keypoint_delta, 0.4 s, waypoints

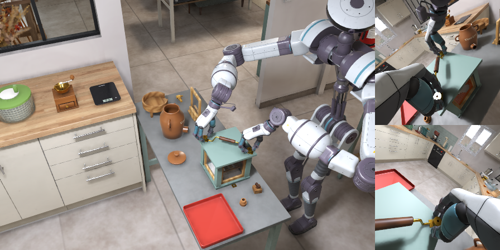R 79 1291 1375, 2 100 0, -84 1 -55, 26, tips 21 35 153, 34 82 154, 9 81 155. L 304 1288 1281, 0 100 0, 100 0 2, 17, tips 22 -40 153, 34 -77 154, 8 -78 154. Base. Camera 1514, -1 66 75, 100 1 0

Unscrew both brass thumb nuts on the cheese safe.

R500499498484501486513500518t501510498i499494499m500494498 L500500499502500507495499490t499501500i500499500m500499500 B500500500
